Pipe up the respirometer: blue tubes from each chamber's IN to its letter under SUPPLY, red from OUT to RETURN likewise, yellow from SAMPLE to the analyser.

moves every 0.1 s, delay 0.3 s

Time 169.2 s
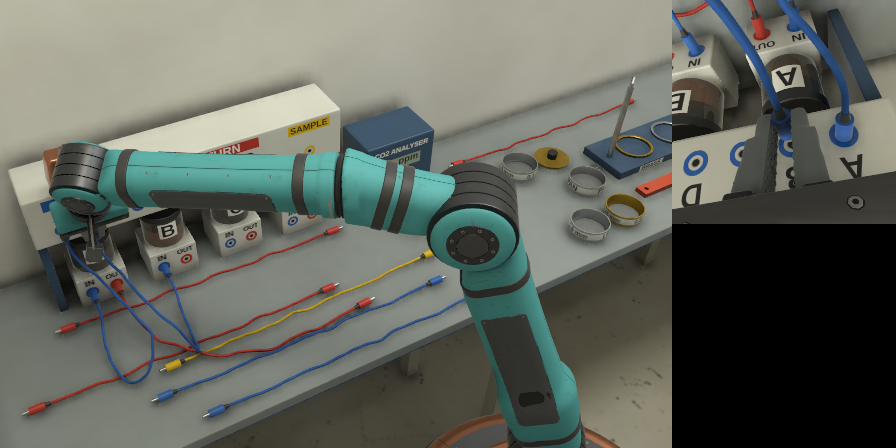C542 R394715482476587543413500451012

R497498508
R498498506
hold
hold
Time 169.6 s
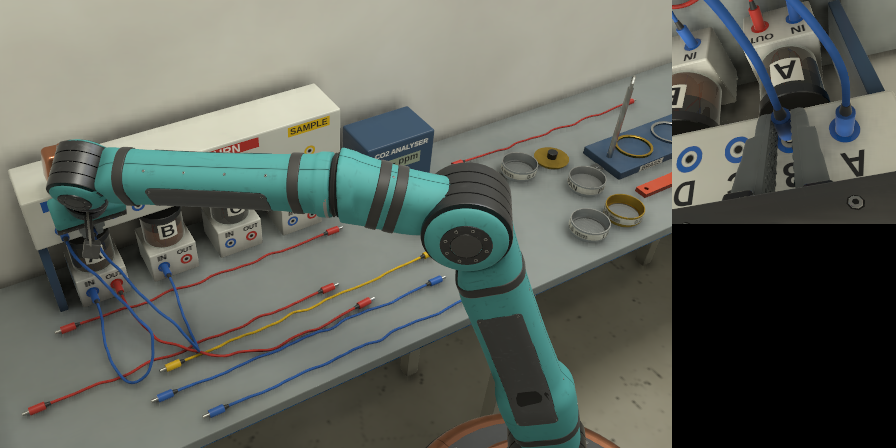C542 R392716485476587544412500452012

hold
R499499506
R498499510
R497500513502500502500
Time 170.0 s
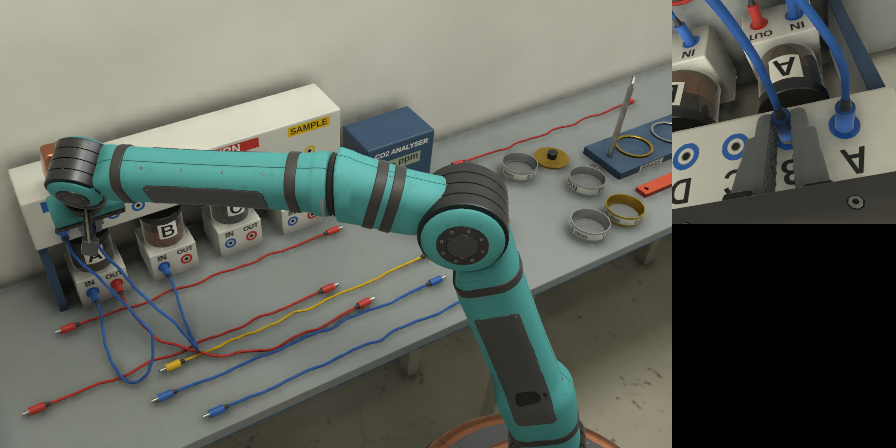C542 R392715486477587544412500452012

R496500514
R496500514
R497500511503500501500
hold
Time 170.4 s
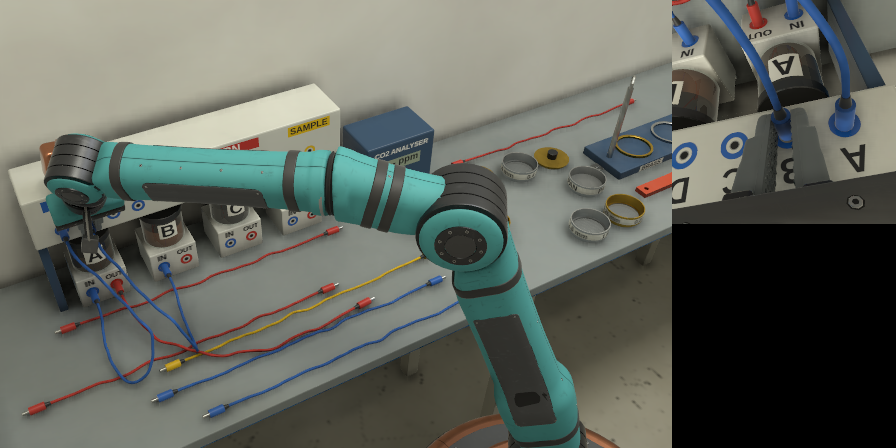C542 R392715486476587543413500452012

hold
R499499505
R501499500502501501500
R502499498
R503499497
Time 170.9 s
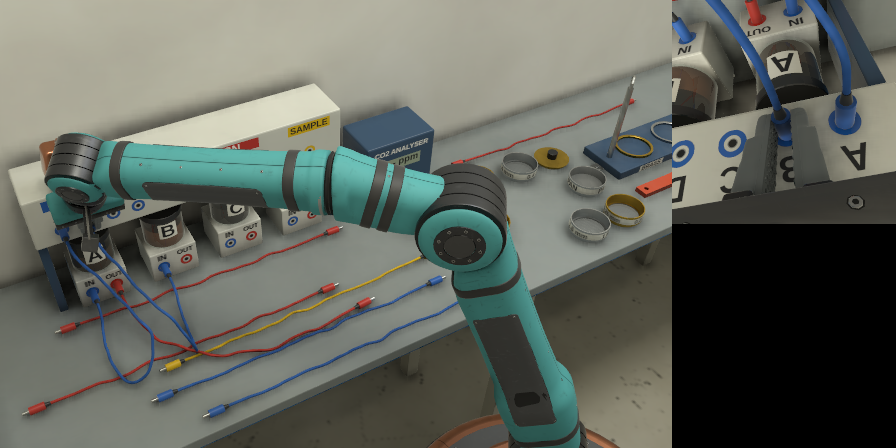C542 R391715487476587543413500451012

R503499498501501500500
hold
hold
R503499500500501499510
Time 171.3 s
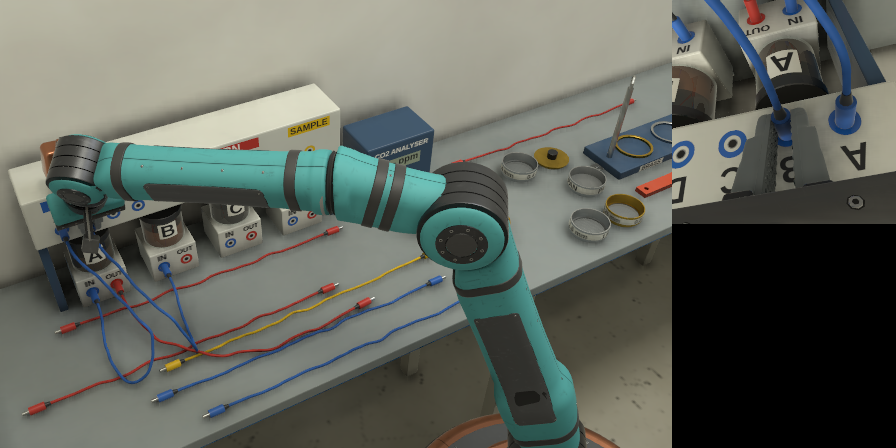C542 R391716487475586544413499451012

R502498500500500499508
R502498499
R502497497500500500500
R507493489
R513487479
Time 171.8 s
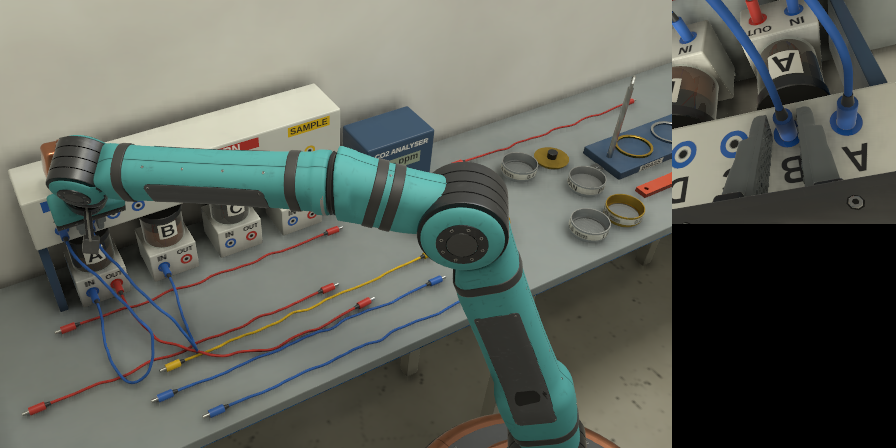C542 R392715487476587544413500451020

R518481470
R521477466500499500500
R523472466501496501500
R525466468502492501500
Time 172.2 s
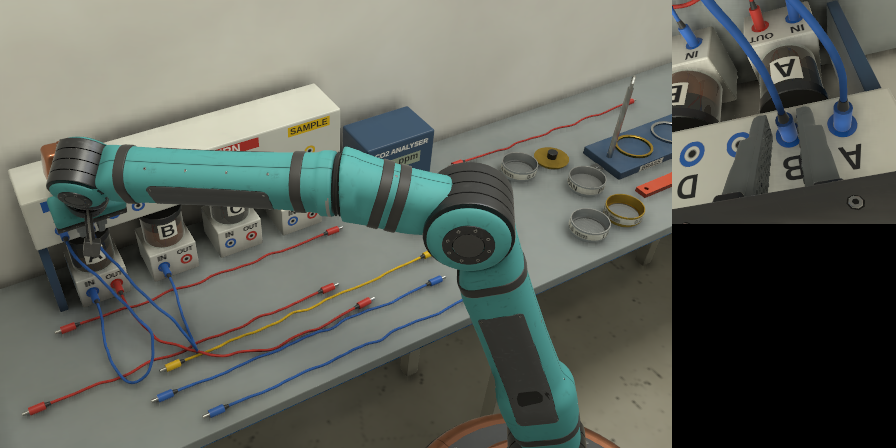C542 R394713483476587544413500451020

R528456470503487502500
R530450472504482503500
R533448473504479503500
R535448472504478504500
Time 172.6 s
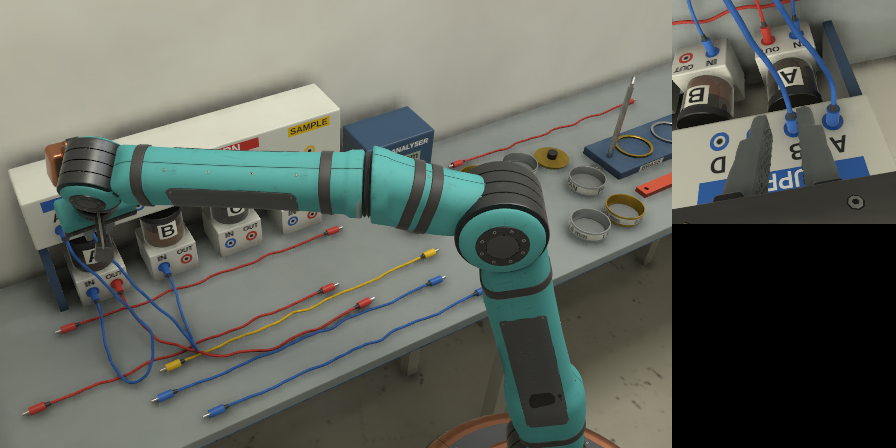C542 R401704471472586544416500446020

R538452471504478504500
R540458469503478505500
R544469466503477505500
R546482464503477505500
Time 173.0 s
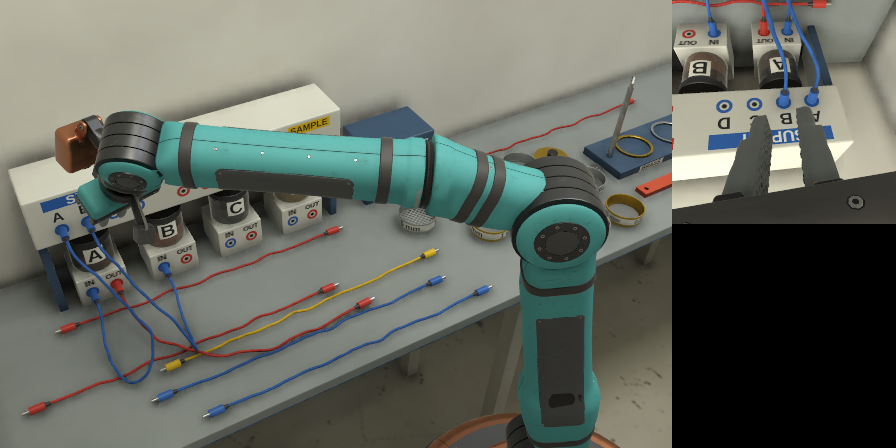C542 R412687462459582539431500428020

R544502466503477505500
R540520470502478505500
R534537474501478505500
R529547477501477506500
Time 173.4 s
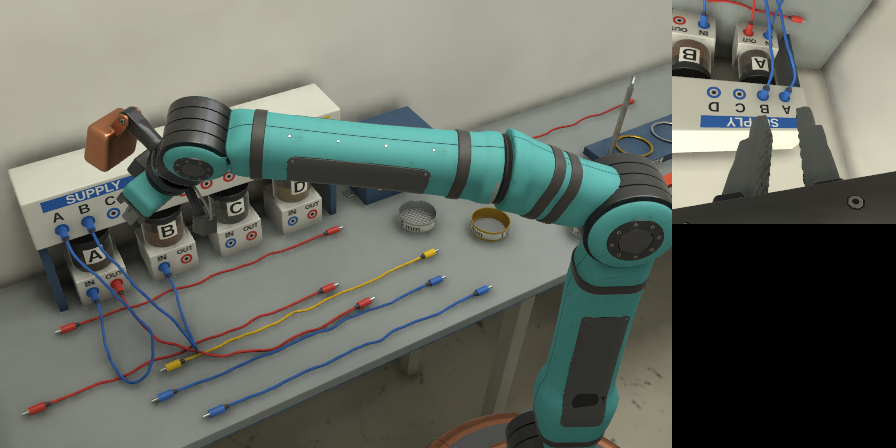C542 R427677451445578530452500412020

R525554480501477506500
R523559483501477506500
R521561485500478505500
R519562486500478505500
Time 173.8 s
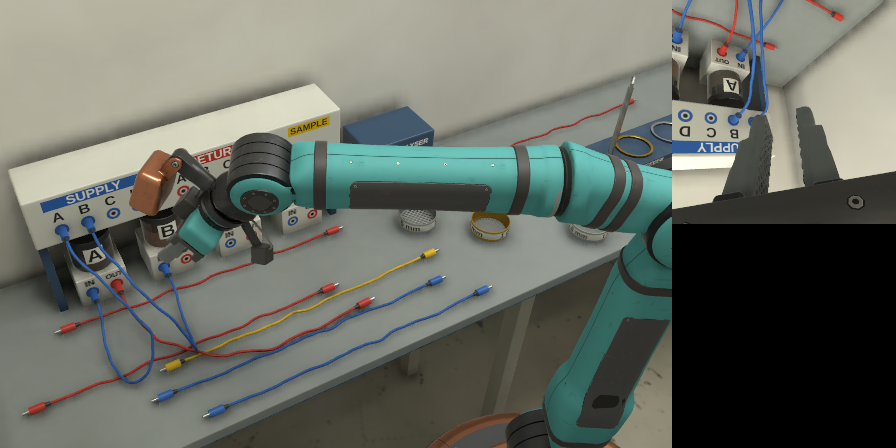C542 R438690443434574515477500403020

R518562486499479506500
R518562486499479506500
R519562486499479506500
R518561487499479505500
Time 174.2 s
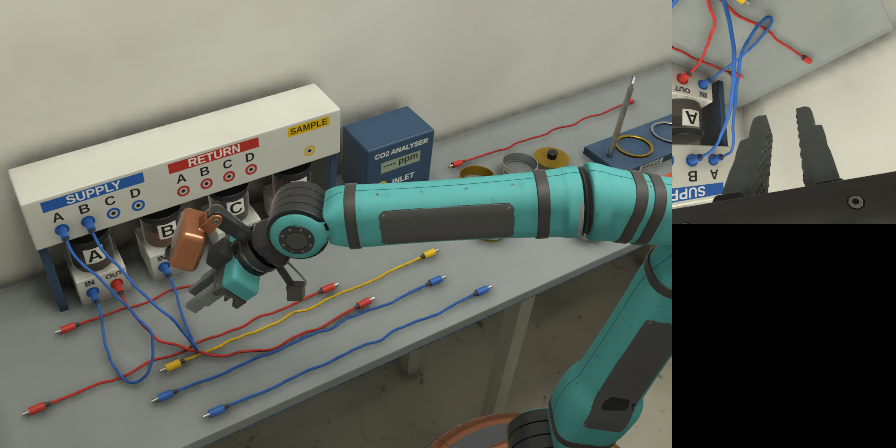C542 R444711438428569498503500400020

R518559487499479505500
R517557487498479505500
R514548489498482504500
R511537491499486504500
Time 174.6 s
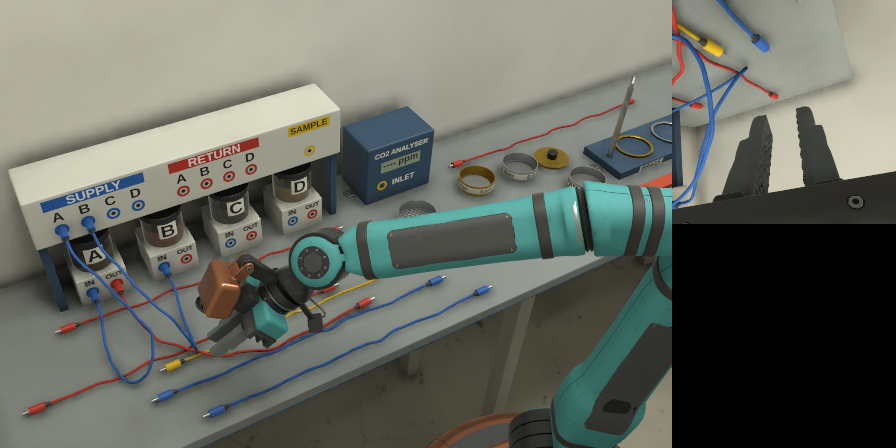C542 R450733433426564479528500404020

R507521495
R504510496500496501500
R502502498
hold
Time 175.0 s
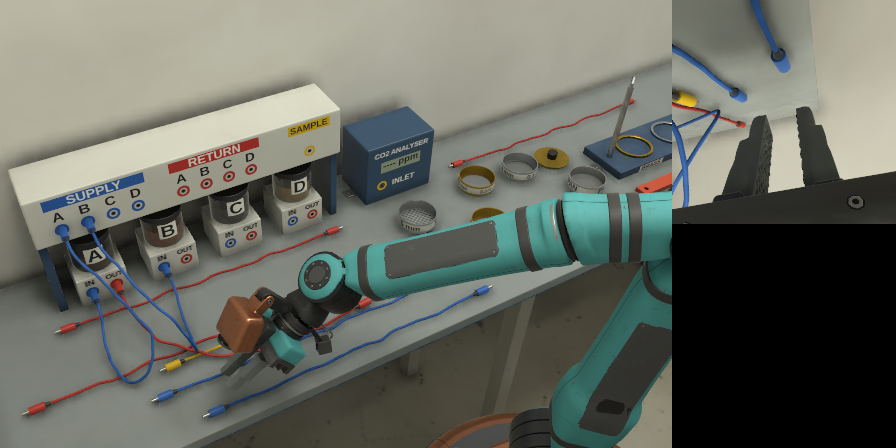C542 R455749430429560463546500411020

hold
R494508496500499500500
R488518493
R484524492500499499500
R486522493500499500500
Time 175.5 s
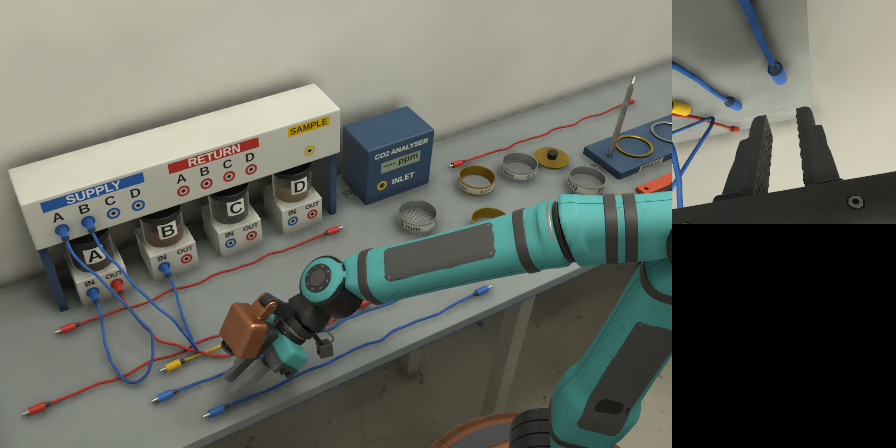C542 R455751429430560462548500412020

R491518495500499500500
R494515496
R496512497
R498509497
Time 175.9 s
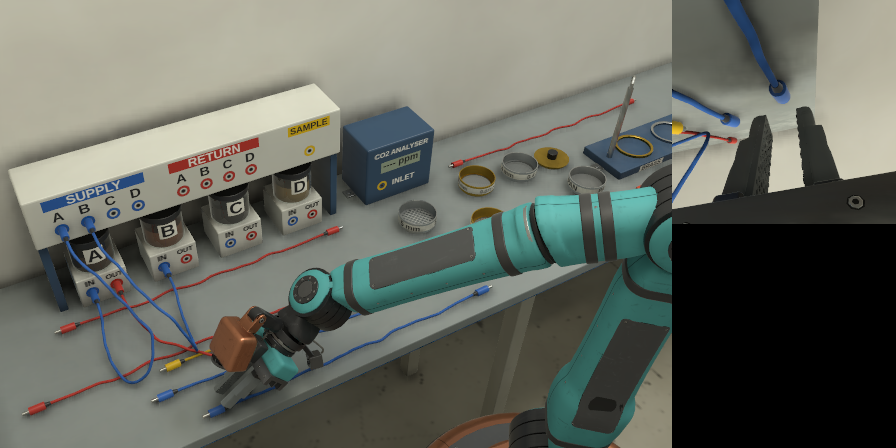C542 R451757427430560461549500413020

R499505498
R500502499
hold
R501499500500500500480
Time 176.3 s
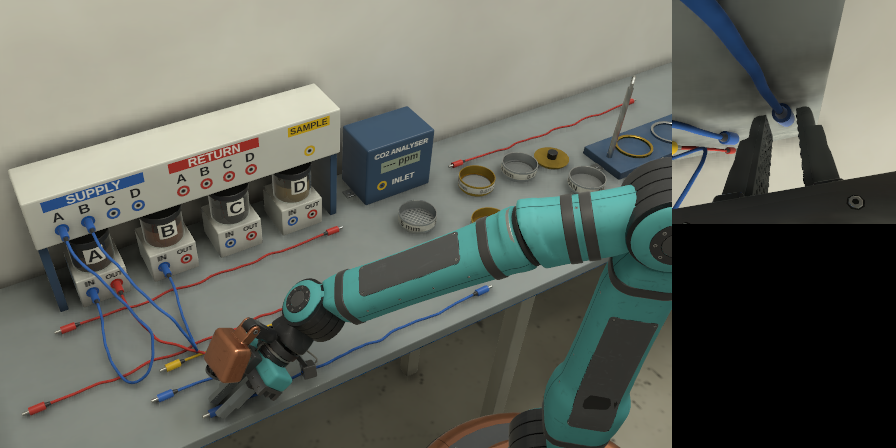C542 R449762426431560460549500413020

hold
hold
hold
hold
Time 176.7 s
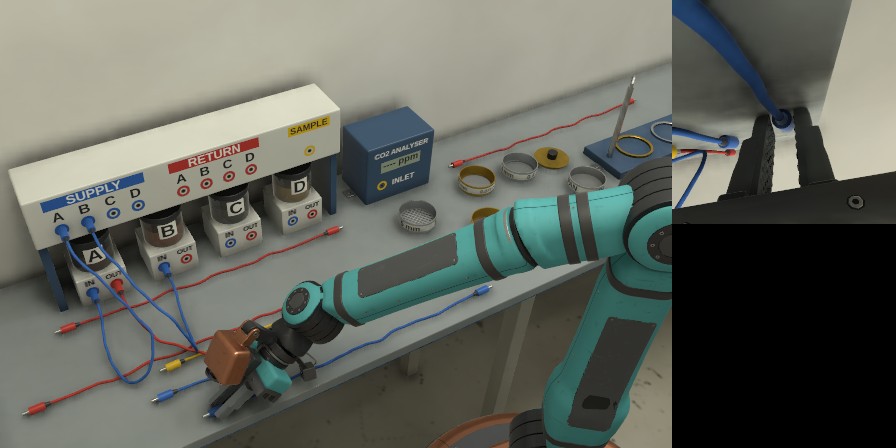C542 R449763426431560461549500413013

hold
R501487500500501500500
R501473502500502500500
R502457509500507500500
R502450517500512500500
R502450525500518501500
R503454530500521501500
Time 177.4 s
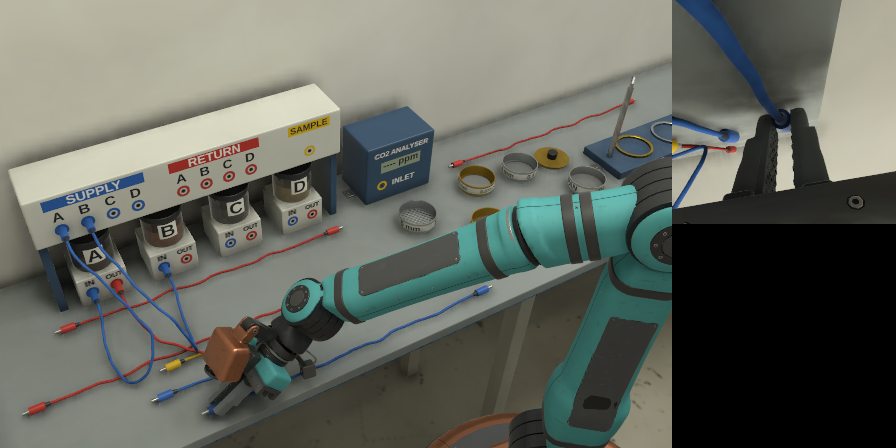C542 R448760426430560461548500413012

R503459533500523501500
R503462535501523500500
R503466537501524500500
R503469538501524500500
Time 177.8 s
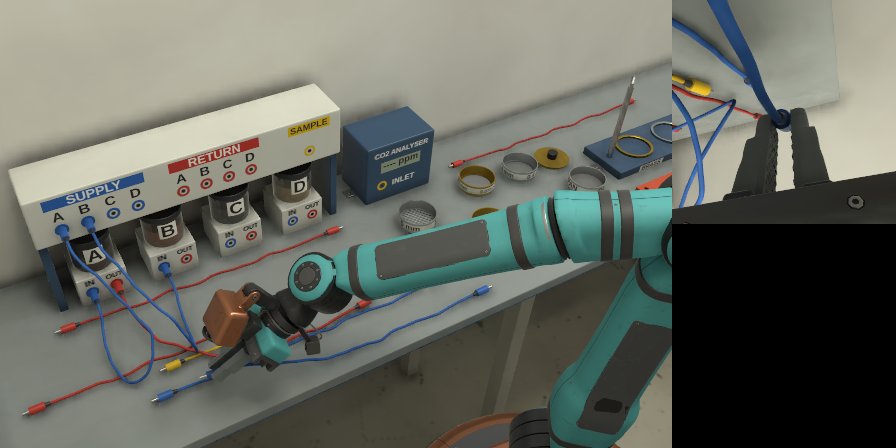C542 R449744434425560473533499405012

R504474540500524501500
R504477542501524501500
R504483545501524500500
R504488548501524500500
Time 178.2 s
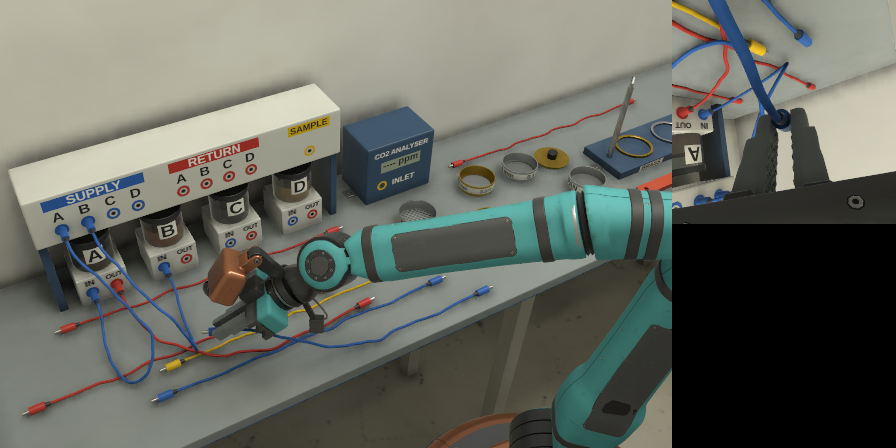C542 R450733446421561495506499400012

R504494550501524500500
R505500551501524500500
R505506549501524500500
R505511548500524500500
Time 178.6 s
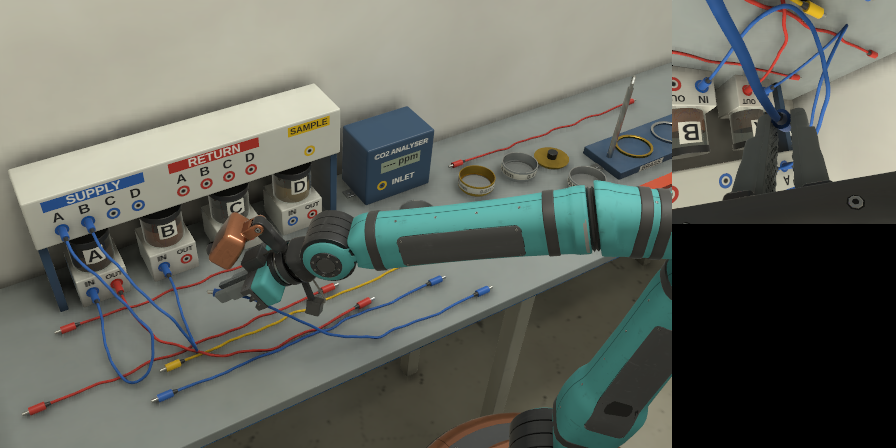C542 R450726461422560517479499402012

R505516545500524500500
R505521543501524500500
R505526541501524500500
R505530539501524499500
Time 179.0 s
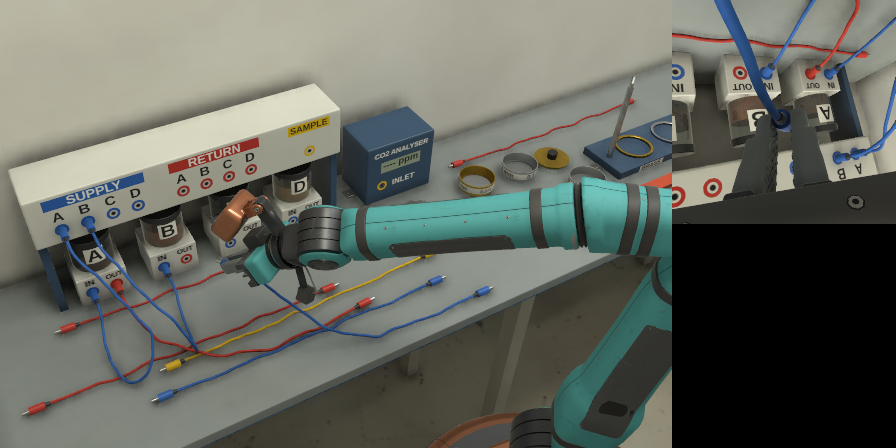C542 R452727477429560537453499412011

R504534538501524499500
R503538536501523499500
R501538534500520500500
R499536532500516500500
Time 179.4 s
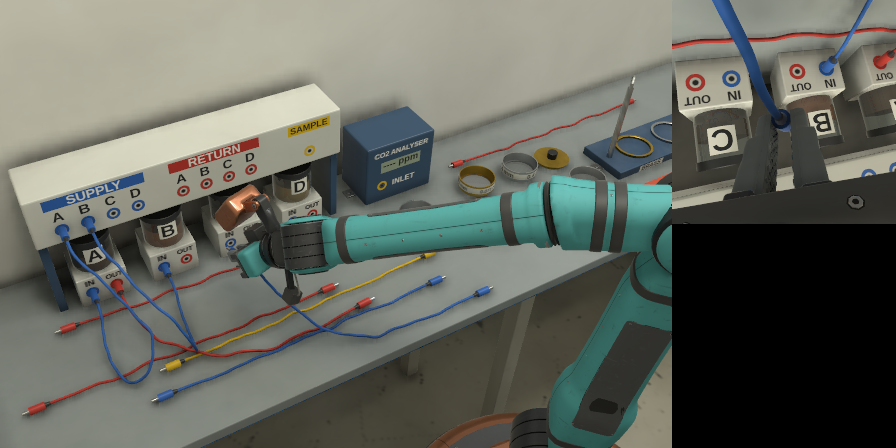C542 R453735492442560555431499428011

R496530529500511500500
R494525526
R493518521501503499500
R494512516
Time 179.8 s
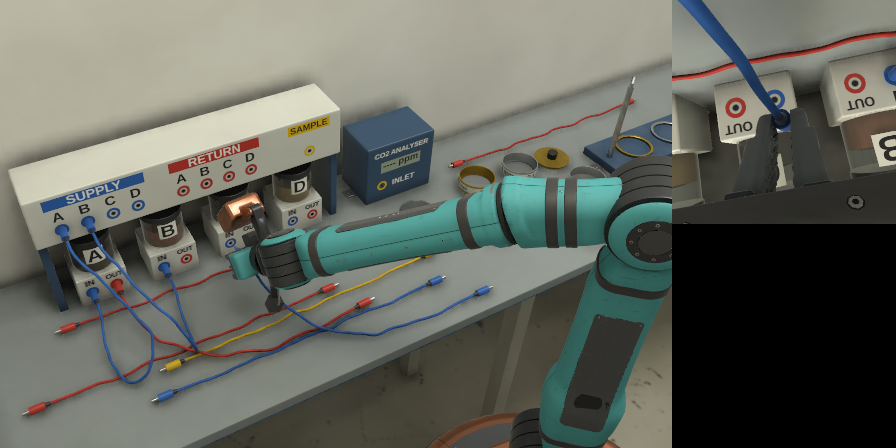C542 R452748504456560567416499446011

R496506510
hold
hold
hold
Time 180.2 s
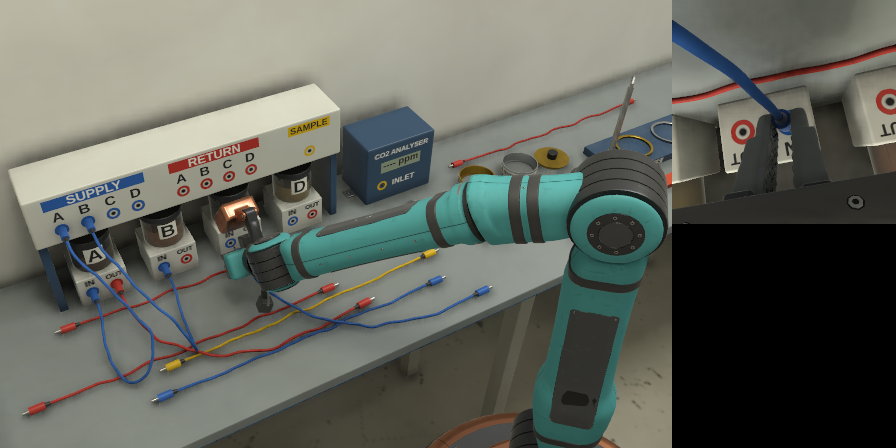C542 R450756512461560570413500451011

R499498501
R498498504499500501500
R496498506
R496498508
R496499508500500500500
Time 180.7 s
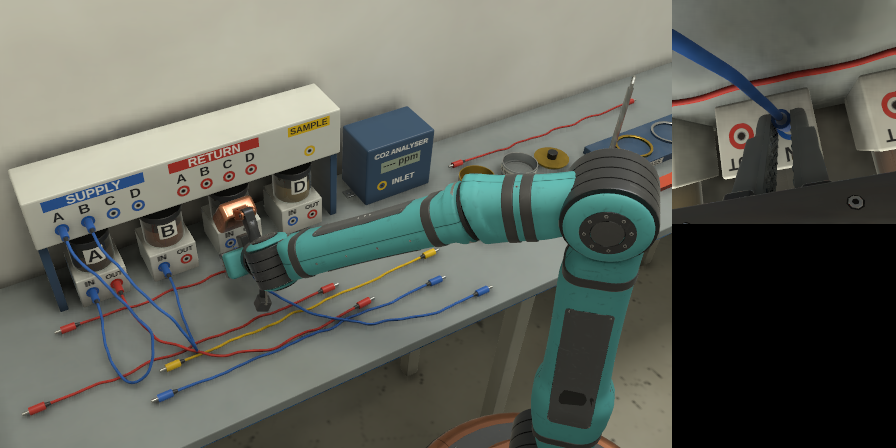C542 R449756513461560570413500451011

R497499508
hold
R498498504
hold
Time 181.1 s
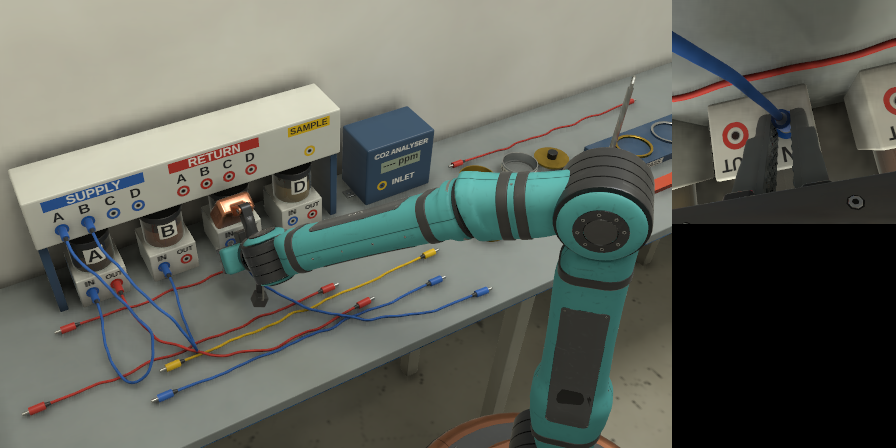C542 R447756515461560569413499451012

hold
R498498507502500501500
R496499510
R496499513503500502500
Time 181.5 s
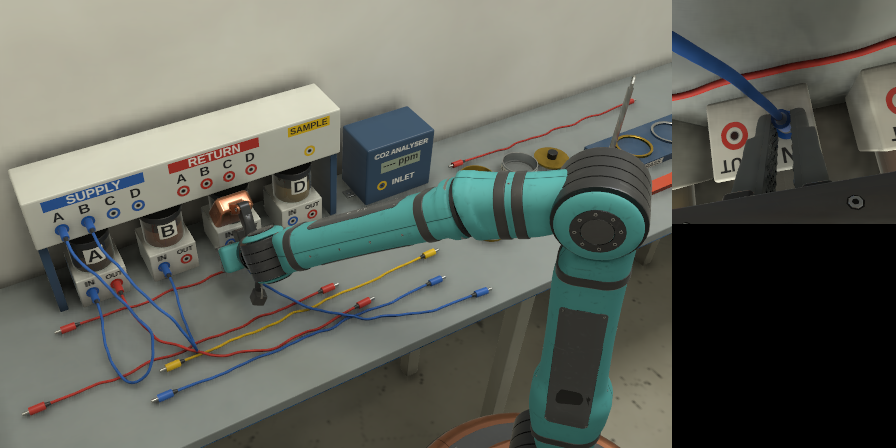C542 R447756516461561569412500452012

R496499513
R496499513
hold
R496499512
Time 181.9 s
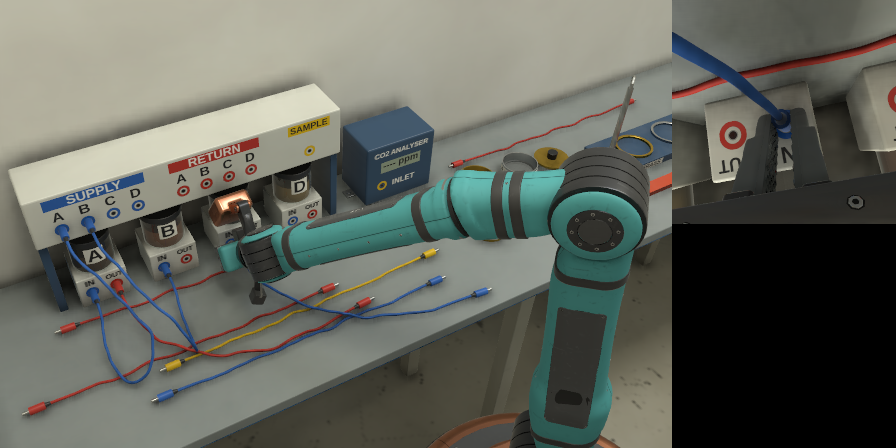C542 R447756517461560569413500451012

hold
hold
hold
R499499504501500500500
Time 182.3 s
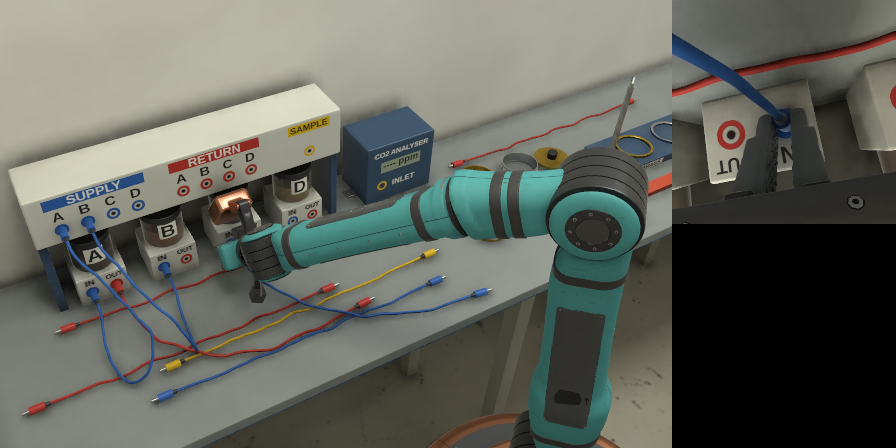C542 R446756518460560569413499451011

R500498500
R501498498500500500500
R502498497
hold
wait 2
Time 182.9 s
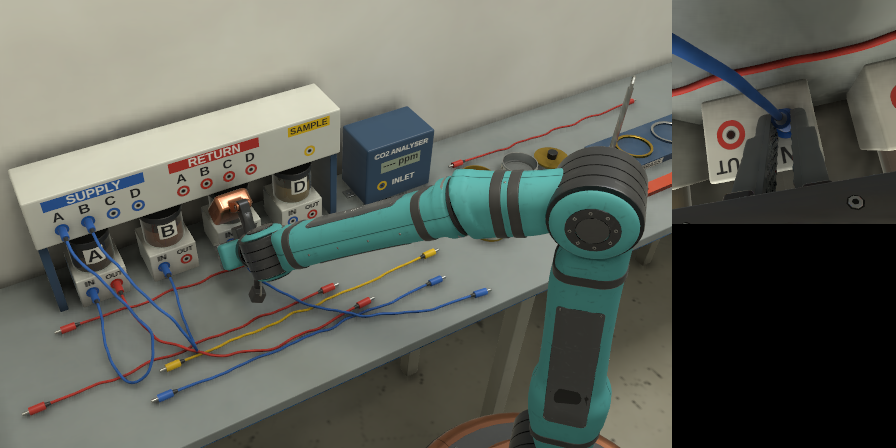C542 R446756518461560569413499451012

R502498498500501500510
R502498499500500500509
hold
R502498498
R507494488
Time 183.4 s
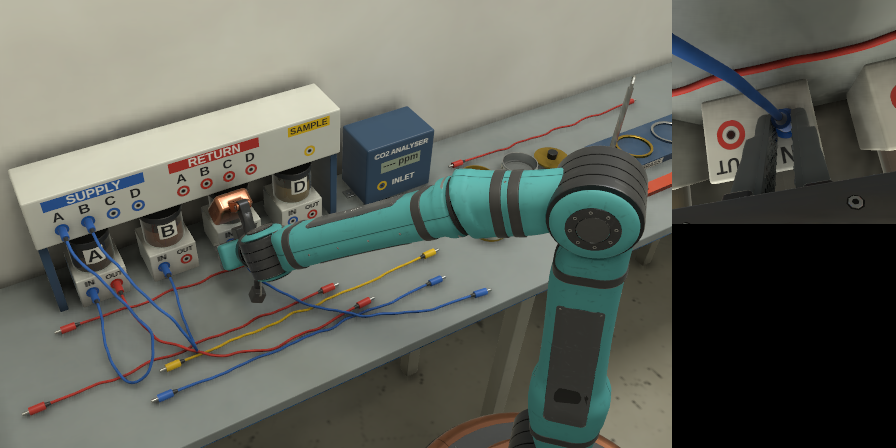C542 R446756518461560570413499451021

R513488478500501500500
R520483469
R525482467499503499500
R533485471498508499500
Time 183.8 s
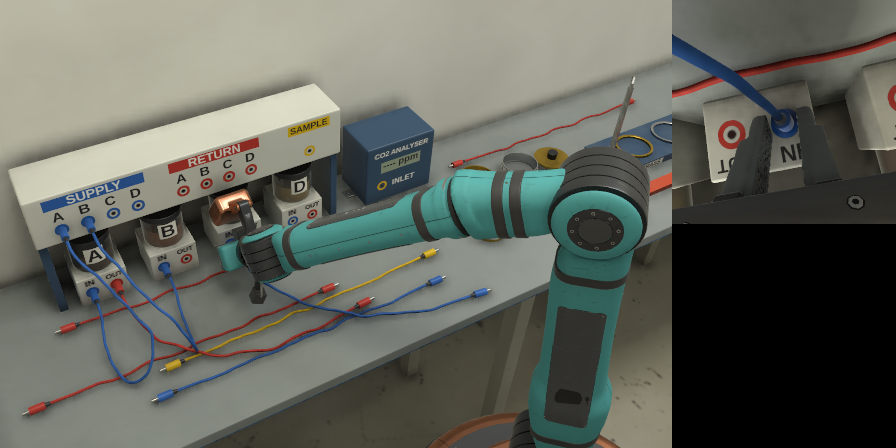C542 R447756517460560569413499451021

R540489478497514498500
R546494485496519498500
R548497489495521498500
R550498492494523499500
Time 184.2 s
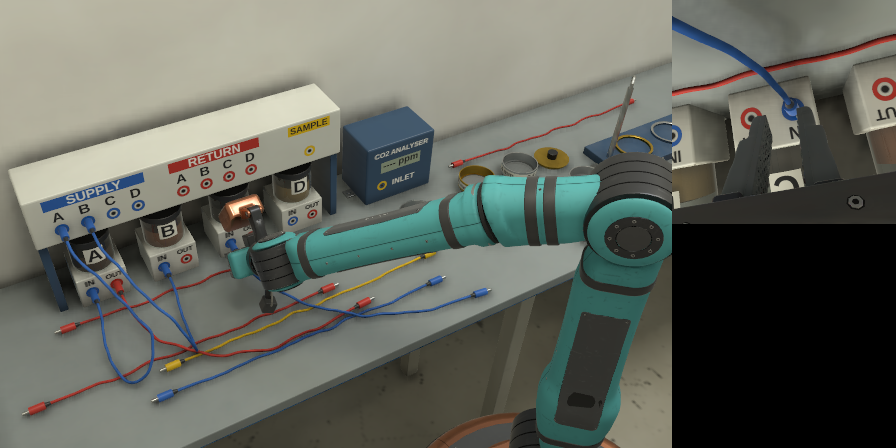C542 R455750506463561570411499454021

R551498493494524499500
R552498493494524499500
R551499492494524499500
R552499492495524499500
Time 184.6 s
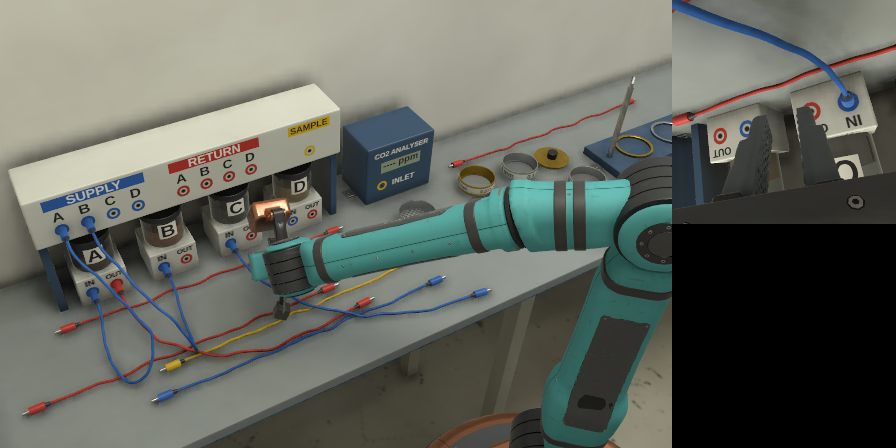C542 R470749502481565573403499475021

R551499492495524500500
R552499493495524500500
R551498493494524501500
R552498493494524501500
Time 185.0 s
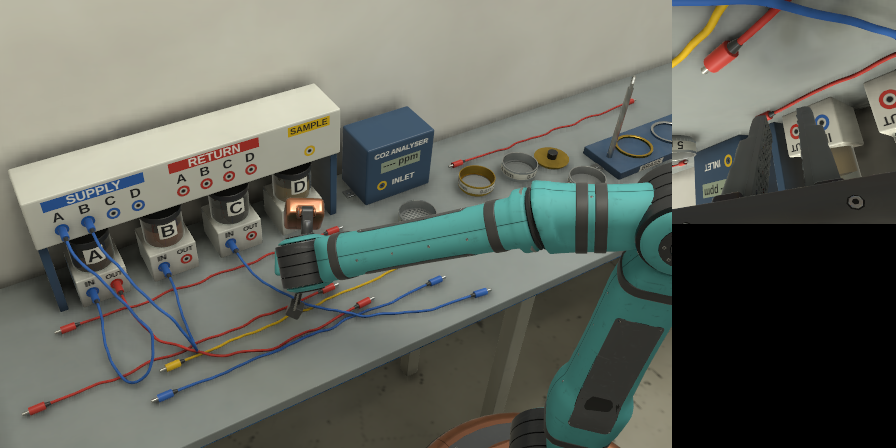C542 R487749500501570571400499503021

R551499492494523501500
R552499492495523502500
R551499491495524502500
R551498491495524502500
